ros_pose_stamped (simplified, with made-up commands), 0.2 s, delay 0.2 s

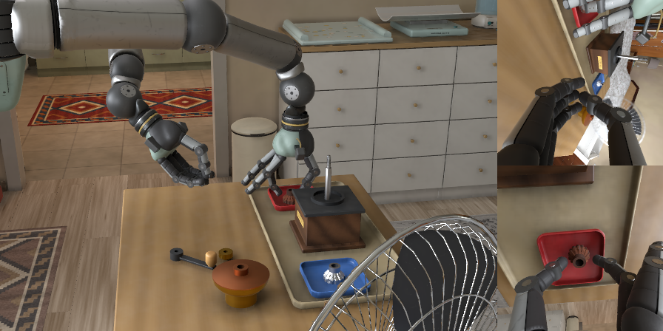R 679 -162 41, -4 1 -100, -96 28 4, 38, tips 0 -29 145, 23 101 131, 0 27 147, -23 102 129. L 464 -169 118, 51 -61 -61, 39 -47 79, 0, tips 0 7 142, 23 -2 146, 0 -8 148, -23 -2 146. Base. Camera -12 -1372 663, 40 83 -38, 90 -44 -1
right_pose: {position: {x: 0.6786, y: -0.1620, z: 0.0406}, orientation: {x: 0.600, y: -0.800, z: -0.017, w: 0.014}}
right_gripper: {position: 0.0384}
right_thumb: {thumb_x: 0.0000, thumb_y: -0.0288, thumb_z: 0.1449}
right_index: {index_x: 0.0230, index_y: 0.1010, index_z: 0.1306}
right_middle: {middle_x: 0.0000, middle_y: 0.0273, middle_z: 0.1467}
right_ring: {ring_x: -0.0230, ring_y: 0.1022, ring_z: 0.1292}
left_pose: {position: {x: 0.4645, y: -0.1689, z: 0.1176}, orientation: {x: 0.844, y: 0.306, z: 0.152, w: 0.414}}
left_gripper: {position: 0.0000}
left_thumb: {thumb_x: 0.0000, thumb_y: 0.0069, thumb_z: 0.1420}
left_index: {index_x: 0.0230, index_y: -0.0020, index_z: 0.1456}
left_middle: {middle_x: 0.0000, middle_y: -0.0084, middle_z: 0.1478}
left_ring: {ring_x: -0.0230, ring_y: -0.0020, ring_z: 0.1457}
base: {forward: 0.0000, left: 0.0000, turn_left: 0.000}

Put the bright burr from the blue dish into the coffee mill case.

right_pose: {position: {x: 0.6771, y: -0.1618, z: 0.0422}, orientation: {x: 0.600, y: -0.800, z: -0.017, w: 0.014}}
right_gripper: {position: 0.0383}
right_thumb: {thumb_x: 0.0000, thumb_y: -0.0293, thumb_z: 0.1451}
right_index: {index_x: 0.0230, index_y: 0.1031, index_z: 0.1286}
right_middle: {middle_x: 0.0000, middle_y: 0.0271, middle_z: 0.1468}
right_ring: {ring_x: -0.0230, ring_y: 0.1029, ring_z: 0.1291}
left_pose: {position: {x: 0.4645, y: -0.1688, z: 0.1176}, orientation: {x: 0.844, y: 0.306, z: 0.152, w: 0.414}}
left_thumb: {thumb_x: 0.0000, thumb_y: -0.0165, thumb_z: 0.1265}
left_index: {index_x: 0.0230, index_y: 0.0117, index_z: 0.1383}
left_middle: {middle_x: 0.0000, middle_y: 0.0076, middle_z: 0.1392}
left_ring: {ring_x: -0.0230, ring_y: 0.0117, ring_z: 0.1383}
base: {forward: -0.0001, left: 0.0001, turn_left: 0.000}
